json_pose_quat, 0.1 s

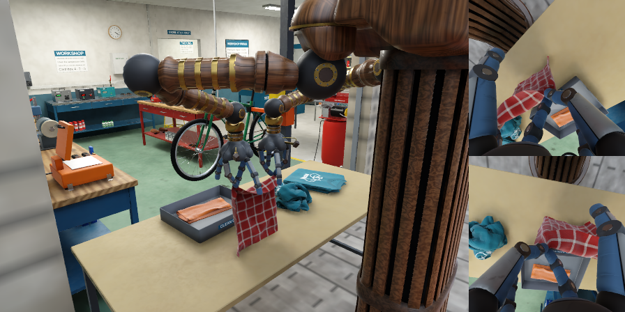R 479 -71 312, 0 0 -100, 63 78 0, 0, tips 0 -9 178, 116 0 177, -1 8 179, -116 0 177. L 490 142 320, 0 -1 -100, -1 100 -1, 0, tips 0 5 178, 116 0 177, -11 -4 181, -115 0 177. Base. Camera -340 954 789, 69 -66 -29, -70 -71 -3
{"right": {"position": [0.479, -0.071, 0.312], "rotation": [0.001, -0.333, -0.943, 0.001], "gripper": 0.000, "thumb": [0.000, -0.009, 0.178], "index": [0.116, 0.000, 0.177], "middle": [-0.001, 0.008, 0.179], "ring": [-0.116, 0.000, 0.177]}, "left": {"position": [0.490, 0.142, 0.320], "rotation": [0.002, 0.007, -1.000, 0.007], "gripper": 0.000, "thumb": [0.000, 0.005, 0.178], "index": [0.116, 0.000, 0.177], "middle": [-0.011, -0.004, 0.181], "ring": [-0.115, 0.000, 0.177]}, "base": [0.000, 0.000, 0.000]}

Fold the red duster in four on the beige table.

{"right": {"position": [0.489, -0.074, 0.327], "rotation": [0.001, -0.357, -0.934, 0.001], "thumb": [0.000, 0.019, 0.157], "middle": [0.000, -0.032, 0.144]}, "left": {"position": [0.500, 0.141, 0.338], "rotation": [-0.001, 0.012, -1.000, 0.001], "thumb": [0.000, -0.023, 0.156], "middle": [0.000, 0.042, 0.143]}}
